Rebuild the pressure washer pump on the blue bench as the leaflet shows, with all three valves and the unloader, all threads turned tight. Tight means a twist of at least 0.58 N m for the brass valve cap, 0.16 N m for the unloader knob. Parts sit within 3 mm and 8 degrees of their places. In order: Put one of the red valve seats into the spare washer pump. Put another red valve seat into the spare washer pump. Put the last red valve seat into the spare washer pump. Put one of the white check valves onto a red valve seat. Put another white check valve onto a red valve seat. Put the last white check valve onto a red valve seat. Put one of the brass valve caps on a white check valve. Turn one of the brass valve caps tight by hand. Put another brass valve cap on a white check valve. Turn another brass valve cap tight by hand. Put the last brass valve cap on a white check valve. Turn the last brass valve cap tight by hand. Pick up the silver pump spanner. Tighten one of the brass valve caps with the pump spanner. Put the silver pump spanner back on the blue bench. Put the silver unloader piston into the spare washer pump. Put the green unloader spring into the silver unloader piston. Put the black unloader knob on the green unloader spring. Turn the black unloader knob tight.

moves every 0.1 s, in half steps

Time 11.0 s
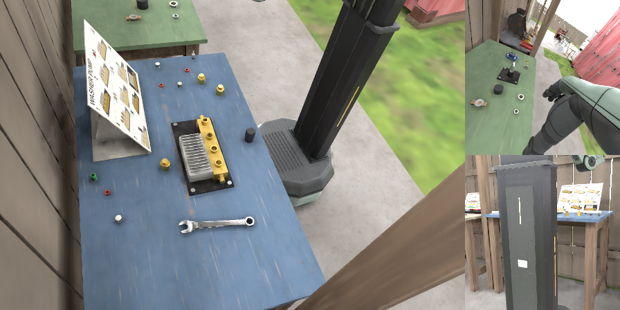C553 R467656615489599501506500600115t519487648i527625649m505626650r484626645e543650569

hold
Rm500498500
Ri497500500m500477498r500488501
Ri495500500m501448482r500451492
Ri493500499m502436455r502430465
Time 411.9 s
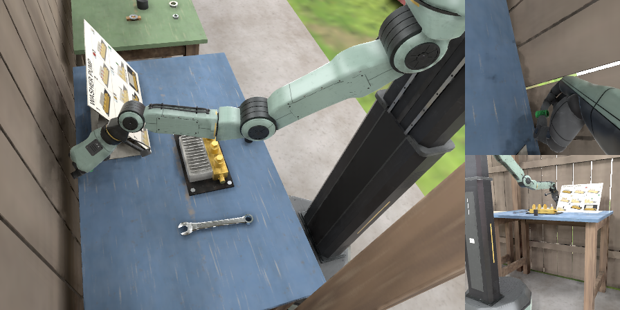C553 R412721397462588528434495425003t522539628i525568630m508554575r486552568e536663408

R500448500e500458500
R500456500e500460500
R500462500e500460500
R500460500e500460500
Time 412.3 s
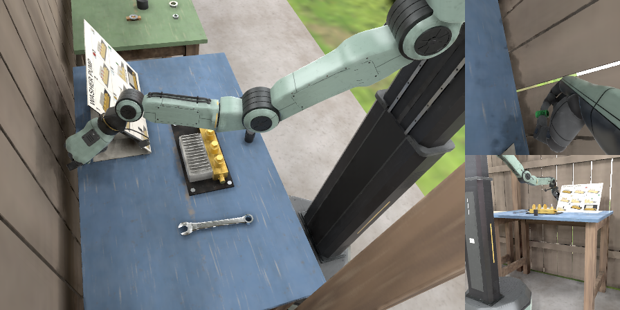C553 R412709397462588528434495425003t522539628i525568630m508554575r486552568e536654408

R500460500e500460500
R500462500e500460500
R500472500e500460500
R500486500e500472500
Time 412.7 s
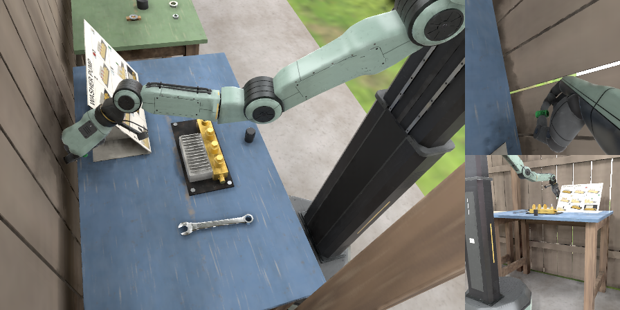C553 R412701397462588528434495425003t522539628i525569630m508554575r486552568e536645408

hold
hold
hold
hold
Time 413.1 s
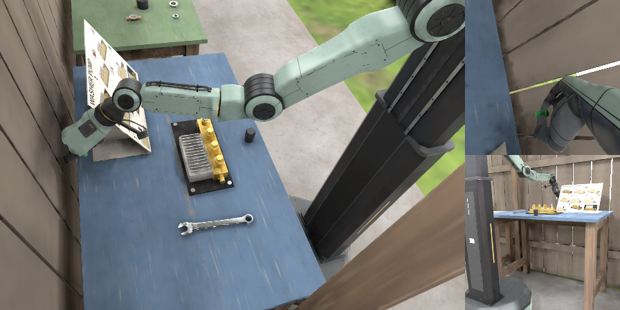C553 R412701397462588528434495425003t522539628i525568630m508554575r486552568e536644408

hold
B496500507
B489500520
R503498496 B482499535
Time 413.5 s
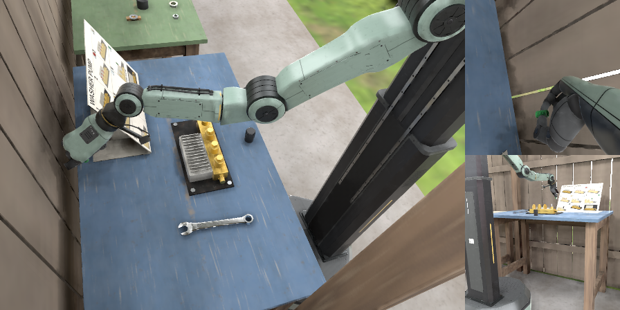C553 R415702389461588526437495422003t522539628i525568630m508554575r486552568e538644406

B477499545
R506494494 B475499547
B476499543
B481499533
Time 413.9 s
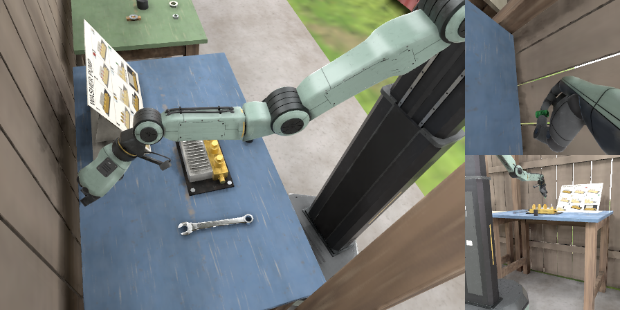C553 R432701363457588521449495414003t522539628i525568630m508554575r486552568e550644397

R496502505 B490500518
R494502506 B495500501
B492500485
R498502501 B484500469
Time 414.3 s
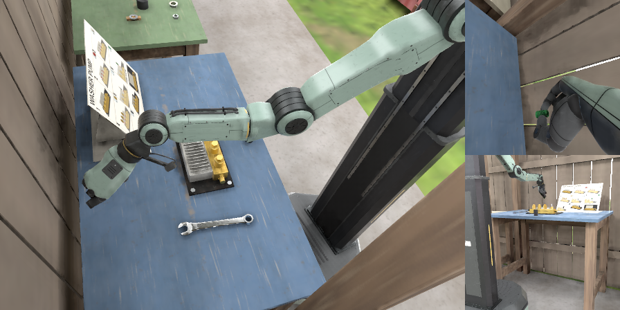C553 R433702368458588522448496415003t522539628i525569630m508554575r486552568e554644398

R504496507 B478501457
B475501452
B475501455
B480501464
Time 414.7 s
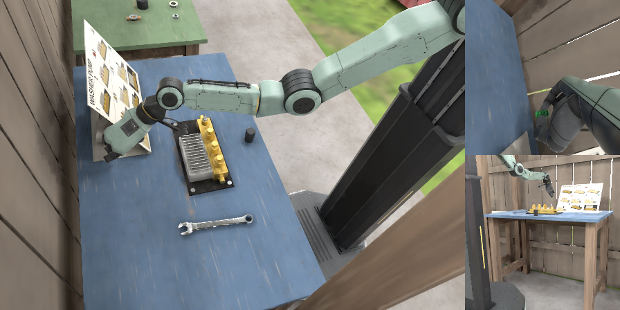C553 R439701403461588526436495423003t522539628i525568630m508554575r486552568e561644415

B488500477
R496502493
R496502493
hold
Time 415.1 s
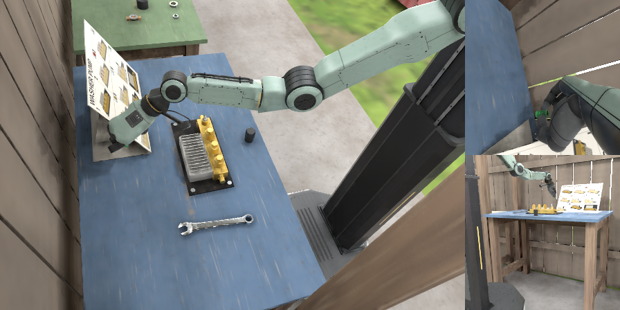C553 R439701408462588528435495425003t522539628i525569630m508554575r486552568e564644420

hold
hold
R503498501
hold
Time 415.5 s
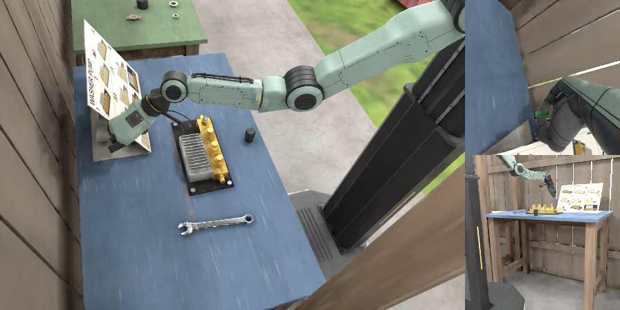C553 R439701408461588528435495425003t522539628i525568630m508554575r486552568e564644419

hold
hold
hold
R509498509496498502500
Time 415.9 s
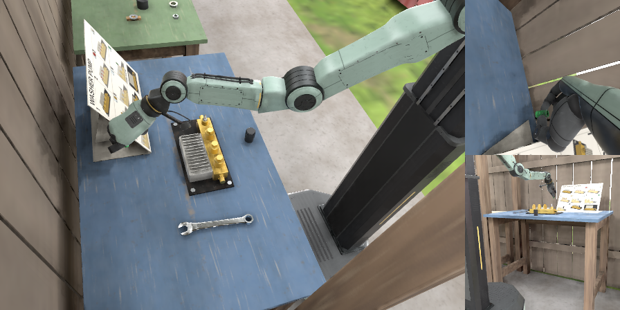C553 R440701408461588527435495424003t522539628i525569630m508554575r486552568e564644419

R519496517492496502500
R533496527486494503500
R545494541481492503500
R562496555478490505500t502506497i500496498
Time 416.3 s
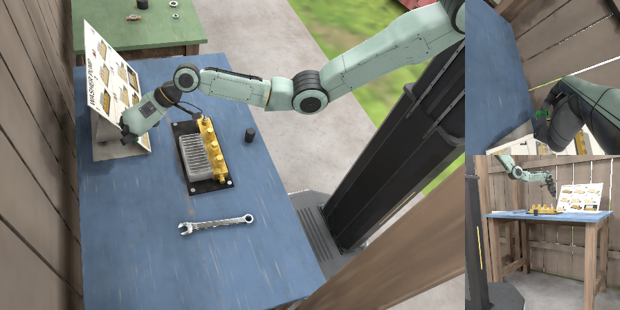C553 R448700414458589515439484422003t522539628i525569630m508554575r486552568e571651425

R572496565476490506500
R581498572480494504500
R583500573487496501500
R584504570496498497500
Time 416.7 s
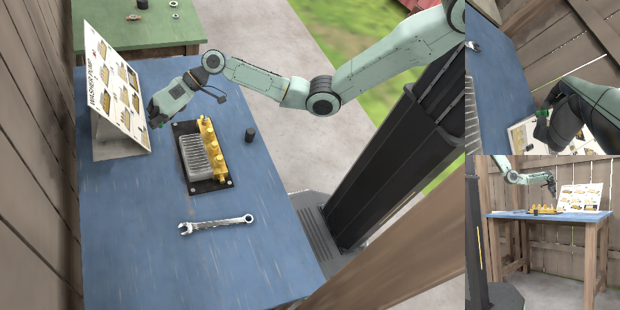C553 R465699429454589502443473422003t523539628i524569630m508554575r486552568e586660433

R584506570503502496500
R583508568509504495500
R583510568515506494500
R582514567519508494500
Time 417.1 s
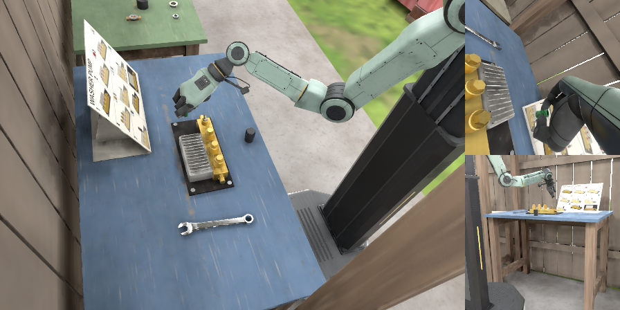C553 R484701445457589511440480423003t523539628i524569630m508554575r486552568e601667434

R579520561523510492500
R568526554523510492500
R553530542519508494500
R530534525511506496500
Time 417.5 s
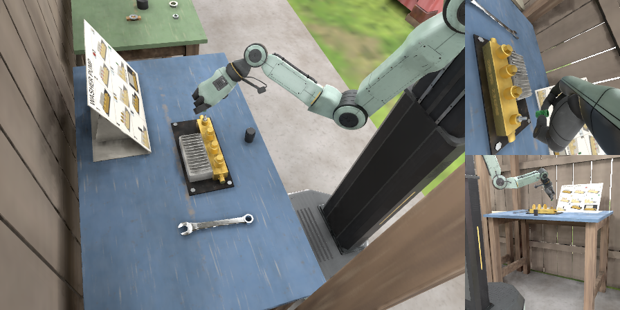C553 R497706456461588526435494425003t523539628i524569630m508554575r486552568e612671432

R511534508505502497500
R501520502
R500508500
hold
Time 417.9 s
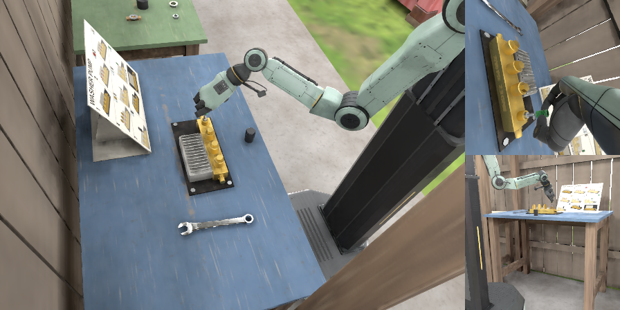C553 R498710456462588528434495425003t523539628i524569630m508554575r486552568e614671431

hold
R502502499
R500508500
R500514500
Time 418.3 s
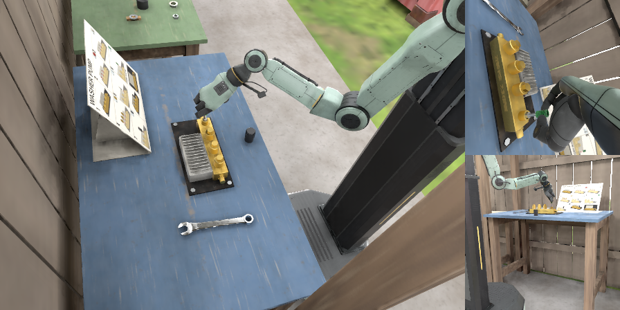C553 R498711456462588528434495425003t523539628i524569630m508554575r486552568e614672431

R501518502
R501520502
R500520500
R502514499
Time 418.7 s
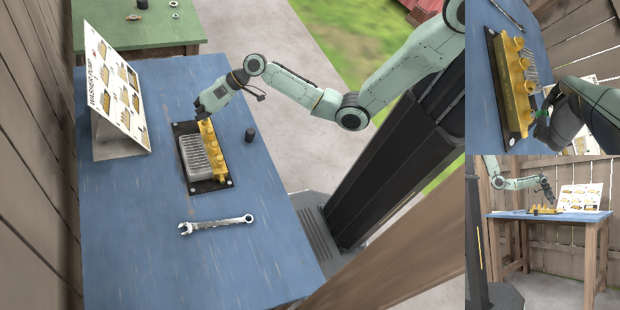C553 R498716456462588528434495425003t523539628i524569630m508554575r486552568e614672431

R502510499
R500506500
hold
hold
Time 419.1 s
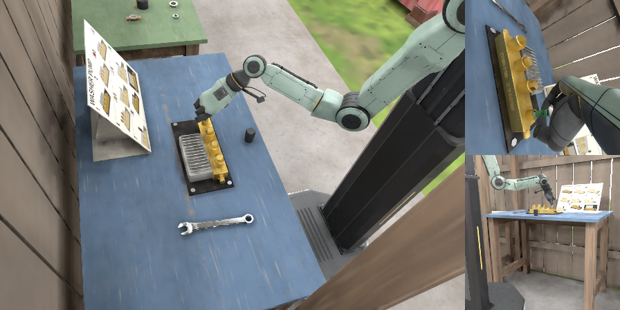C553 R498717456462588528434495425003t523539628i524569630m508554575r486552568e614672431

Rt501504499i501496499
Rt500501500i500499500
Rt500499500i500501500
hold
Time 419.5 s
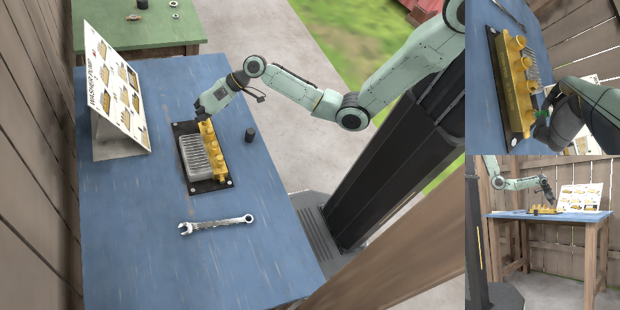C553 R498717456462588528434495425005t523538628i524570631m508554575r486552568e614672431

R500498500500498500500t500499499i500501499
hold
R500500500t500497500i499503500
R500500500t500495501i499507500m500499504r500499503
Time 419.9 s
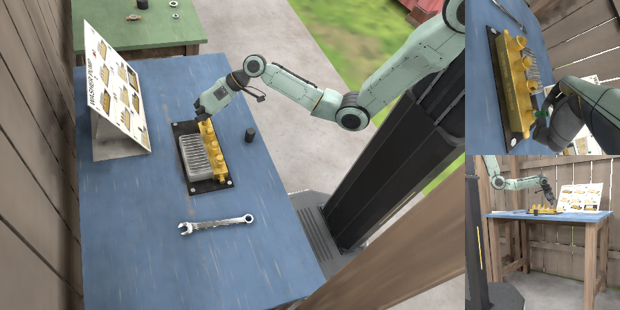C553 R498716456462588527435495424007t523537628i524571630m508554575r486552568e614672431

R500492500t500496501m500499507r500499506
R500480500t500499501m500501508r500499506
R500464500t500501500m500500507r500499506
R500456500500502500500m500500507r500498505
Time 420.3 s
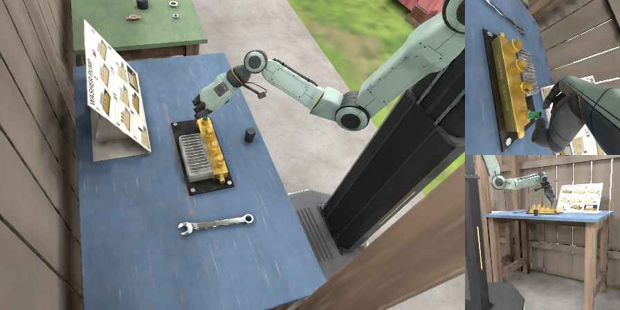C553 R498712456462588527435495424013t522534629i523578630m508553584r487550575e614672431

R500458500t500501500m500499505r500498505
R500468500
R500482500
R500494500m500500501
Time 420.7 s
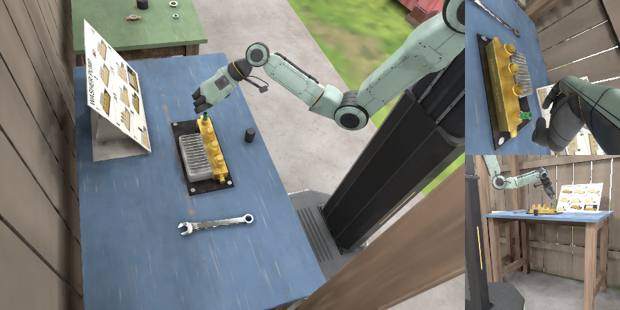C553 R498705456462588528434495425012t522534629i523578630m508552589r487548579e613671431

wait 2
Rt500499501i500502503m500500501
Rt500492510i498511512m499501513
Rt500476519i500528519m498511537
Rt500464518i505539515m499545554
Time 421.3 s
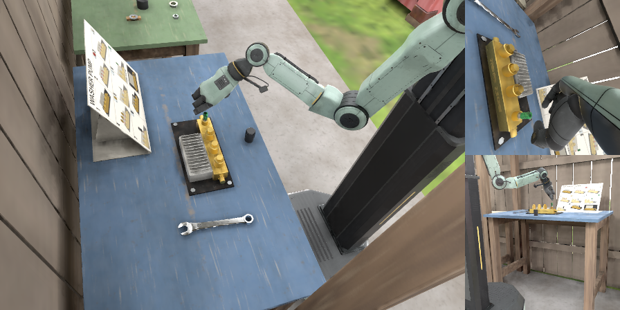C553 R498705456462588528434495425021t522529635i522586640m508552598r487548579e613671432

Rt498464508i507530506m501569543
Rt497476500i507513500m502559520
Ri504506498m501528502
Rm500510500
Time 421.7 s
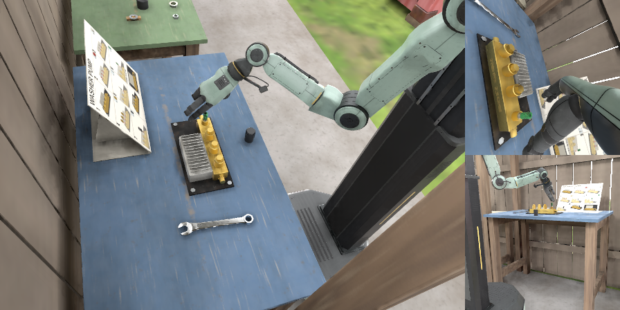C553 R498705456462588528434495425115t520488648i530622650m508622650r487548579e613671432

Rm500504500
R506500499t500504501i501499499m500495500
R518498499496498497500t500508501i501496499m500490500
R534494500491494496500t500510501i500494499m500488500
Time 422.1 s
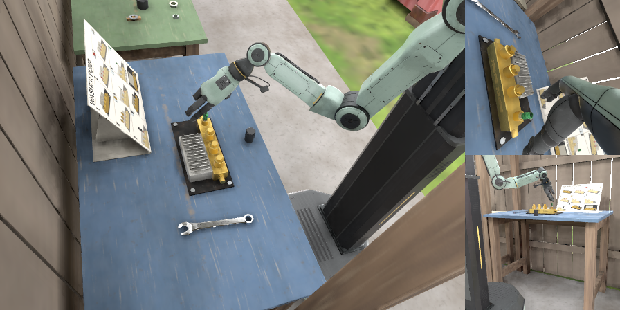C553 R499705456462588527434495425111t520490648i530618651m508621650r487548579e614672431

R547492499487492493500t500511500i500494498m500489500
R564494497485490490500t500510500i500493499m500489500
R580494497485490485500t500511500i500492500m500489500
R591498496487490480500t500511500i500490500m500490500
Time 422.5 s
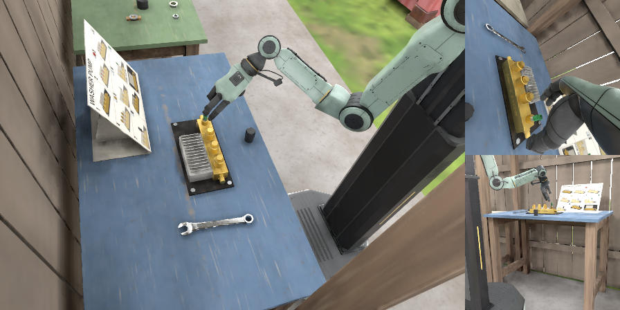C553 R514703455467593515440491421082t520505649i531608650m508604650r487548579e619673431

R595502494488490474500t500511500i500489500m500490500
R584504495489490472500t500510500i500489500m500489500
R568506495489492467500t500510500i500490500m500495500
R551510497489494467500t500502500i500495500m500495500
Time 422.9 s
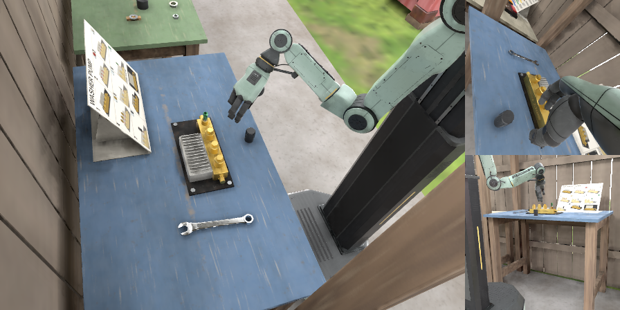C553 R533704453485599505444495417056t520518649i531594650m508592650r487548579e622673431

R538518499491496471500t500502500i500495500
R527524499495498478500t500503500
R512528498i500498500
R504524498t499500500
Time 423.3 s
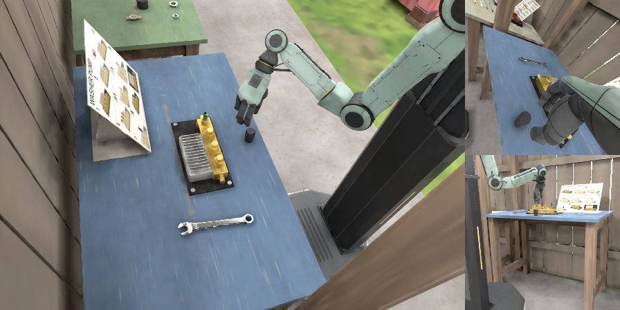C553 R540709453499600500445500416049t520522649i530590650m508590650r487548579e620673433

Rt500501500
Rt500501500
hold
hold
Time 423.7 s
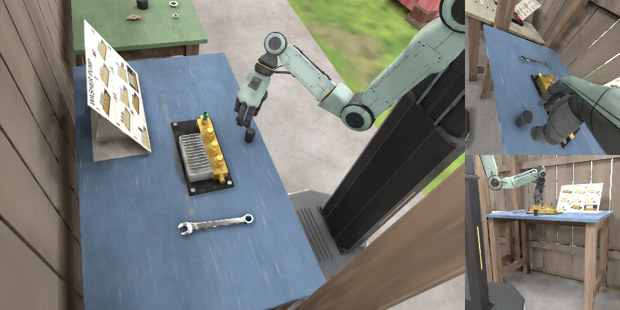C553 R540711453500600501445500416048t520522649i530590650m508590650r487548579e620673432

R503506496
R505512493499498498500
R509518488
R511524487
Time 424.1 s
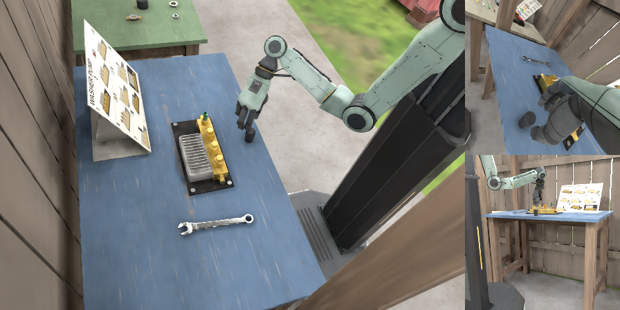C553 R541713451501600500446500416048t520523649i530590650m508590650r487548579e621673432

R509534488498500501500
R509538491
R504536495
R502532499t500502500i500498500m500498500
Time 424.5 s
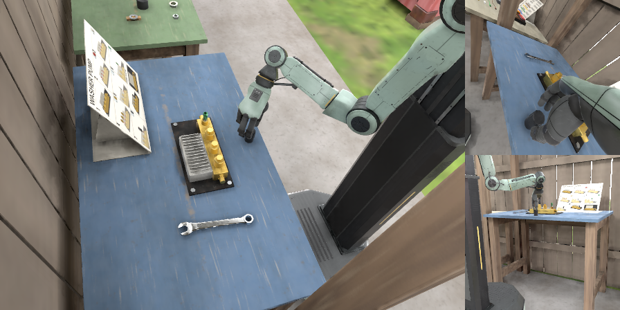C553 R542721450500600499446500416048t520523649i530590650m508590650r487548579e624674430

R500524500t500506500i500495500m500495500
R500514500t500509500i500492500m500492500
Rt500511500i500490500m501490500
R500502500500498500500t500501500i500499500m500499500
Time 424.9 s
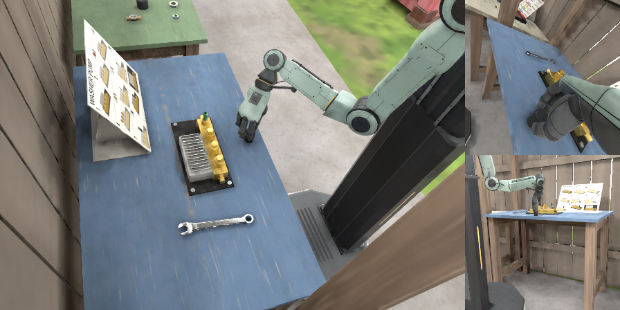C553 R542725450500600499446500416029t520532649i531580650m508581650r487548579e624674429

R500500500t500505498i500497499m500498499r500500499
Rt500509497i500496499m500496498r500500496
Rt501513497i499493499m500493498
Rr500500496
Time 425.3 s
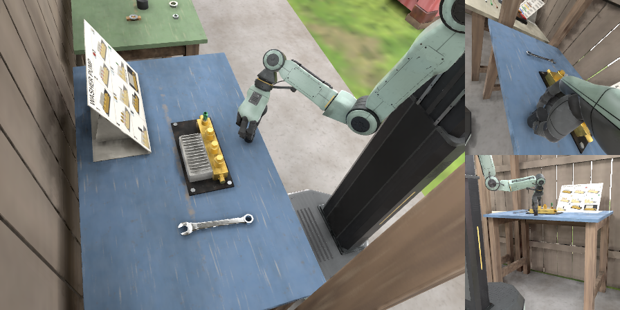C553 R542725450500600499447500415027t520534648i531580650m508580649r487548576e624674430

Rr500500497
Rr500500497
R500498500r500501497
R500490500r500501497
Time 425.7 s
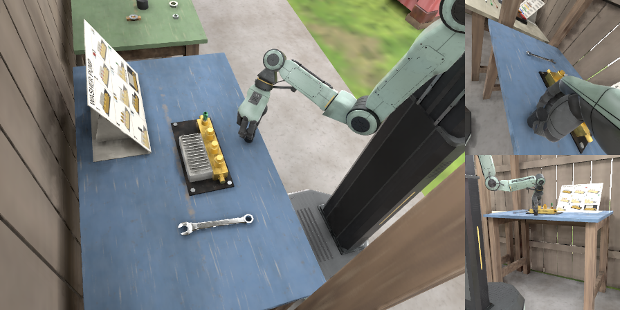C553 R542724450500600499447500415027t520534648i530580650m508580649r487549572e624674430

R499480498
R496464500502498504500r500501497
R491454500503496505500
R479450503505492513500
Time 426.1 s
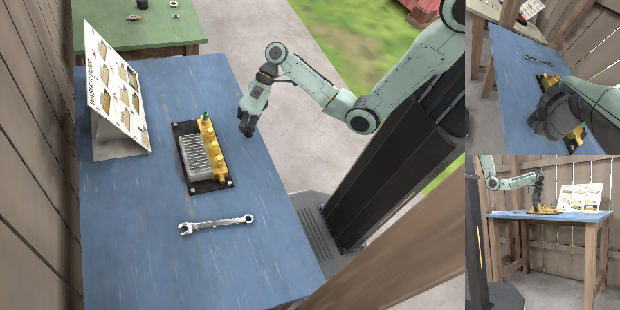C553 R541716450497600501449499414027t520534648i530580650m508580649r487550569e624673430

R462452505509488520500r500502499
R448454506509486525500
R439456509509482525500
R426454511508480518500
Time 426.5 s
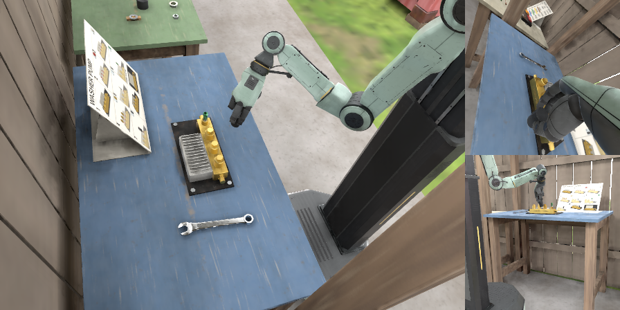C553 R530707451480598506458497409027t520534648i530580650m508580649r487552568e619672432

R417452511508478510500
R416454514504478498500
R420458512498480488500
R429466512496482480500
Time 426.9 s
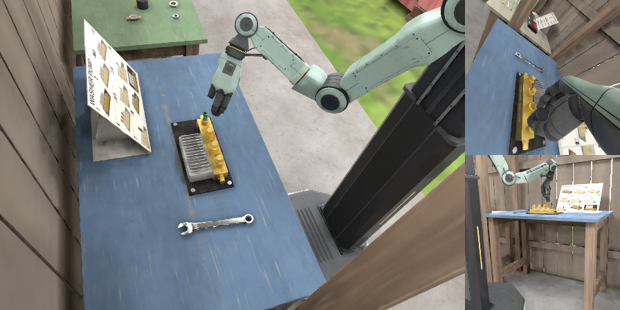C553 R510696454482598504475499403027t520534648i530580650m508580649r487552568e598665442

R439474509495484475500
R449486507496488477500
R460498506497490481500
R475512505498494488500
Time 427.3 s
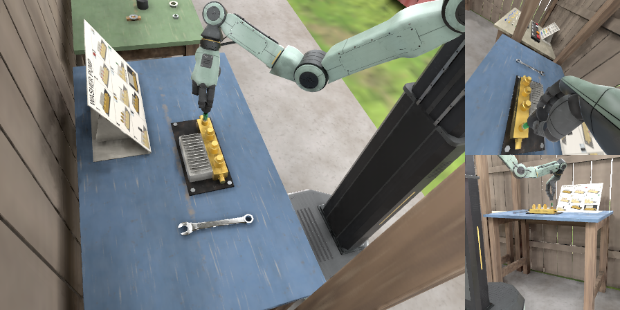C553 R501694455497600500484500401027t520534648i530580650m508580649r487552568e578651449

R489522501
R500520500
R504508498
hold
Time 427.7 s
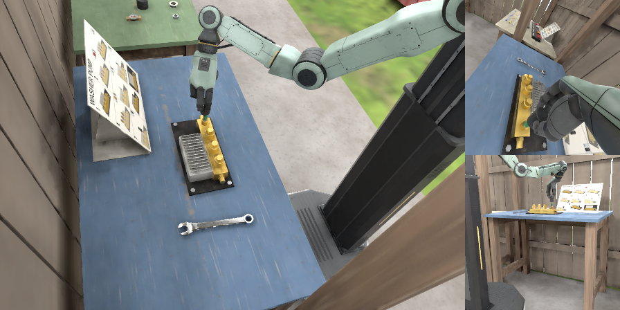C553 R500698455500600500485500401027t520534648i530580650m508580649r487552568e577650450

hold
R498504501
R501510502499502498500
R501516502
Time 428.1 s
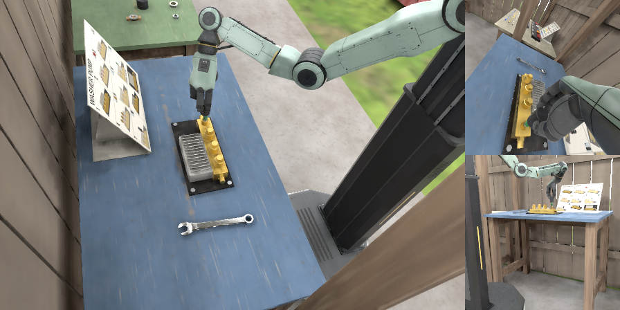C553 R500699456500600500484500401027t520534648i530580650m508580649r487552568e577650450

R500520500500500500500
R502528499
R502532499
R500530500
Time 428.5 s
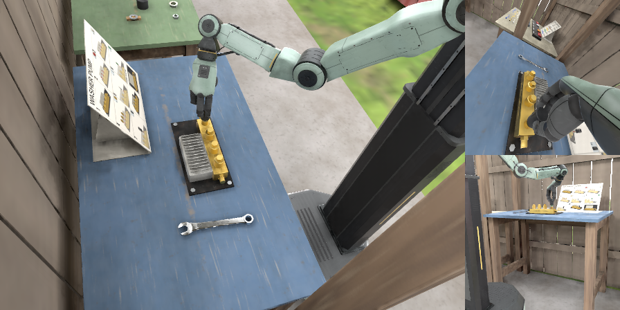C553 R500705456500600500484500401027t520534648i530580650m508580649r487552568e577650450

R498524501
R500516500
R502510499
R502508499
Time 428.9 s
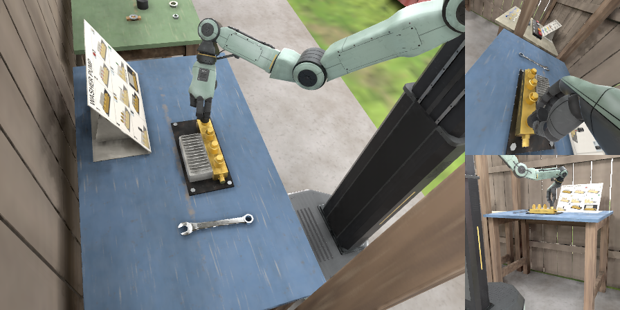C553 R500708456500600500484500401026t520534648i530579650m508580649r487552568e577650450

hold
hold
hold
R504506500
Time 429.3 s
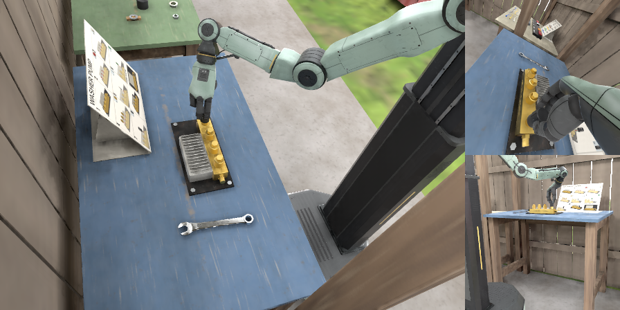C553 R500709456500600500484500401026t520534648i530579650m508580649r487552568e577650450

R506506499
hold
hold
hold
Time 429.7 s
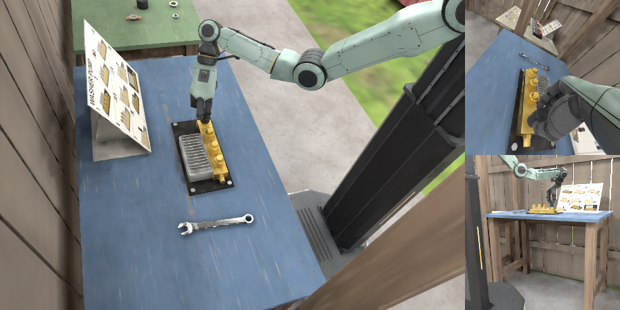C553 R500709456500600500484500401026t519534648i530579650m508580649r487552568e577650450

R502500499502534499500
R502500499502570499500
R502500499501584502500
R502500499499584503500
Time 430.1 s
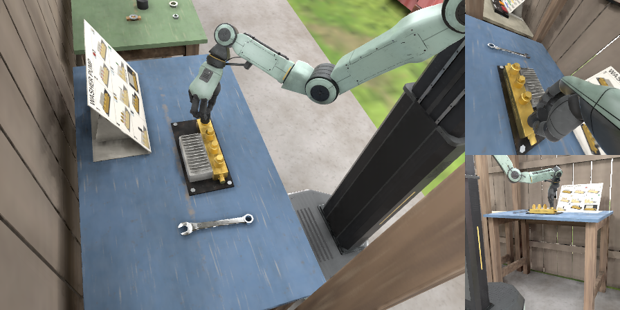C553 R500709456500600500439501421026t519534648i530579650m508580649r487552568e589659445

R500500500500582500500
R500500500500578500500
R500500500501576502500
R500500500501572502500
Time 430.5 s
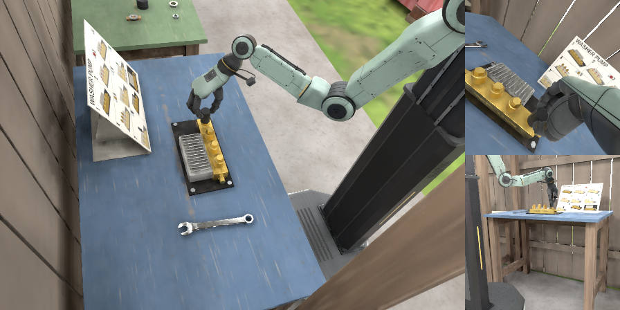C553 R500709455501600499407501462026t519534648i530579650m508580649r487552568e603668436

R501500502501566502500
R500500500503564501500
R498500501502564499500
R499500503500562500500
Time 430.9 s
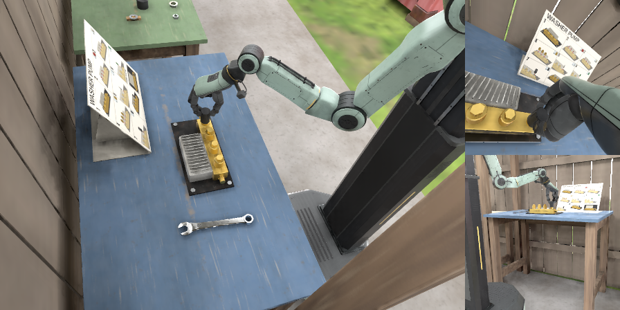C553 R500709455500600499402501517027t520534648i531579650m508579649r487552568e610671430

R501500502501562502500
R501500502503562501500
R499500503502562499500t500510498i499494498m500496499
R499500503500562500500
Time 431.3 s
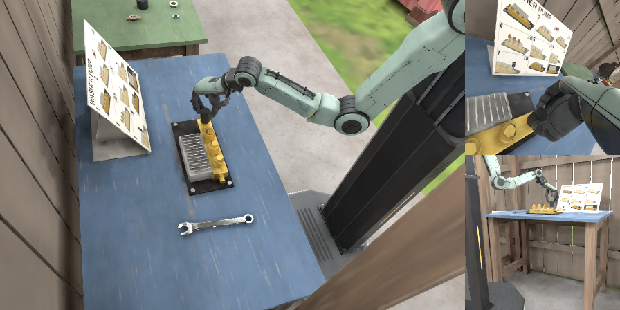C553 R500709455500600500417500556027t521534648i531579650m508579649r487552568e610671426

R501500502500564500500
R501502502502566499500
R501502502501570497500
R501500502499572498500
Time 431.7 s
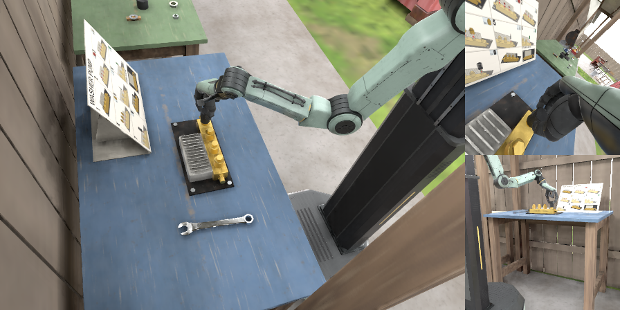C553 R500709455499600500461500592027t520533649i531579649m508579649r487552568e603669423

R502500504499574498500
R502502504501578497500
R502502504501582497500
R502500504499582498500
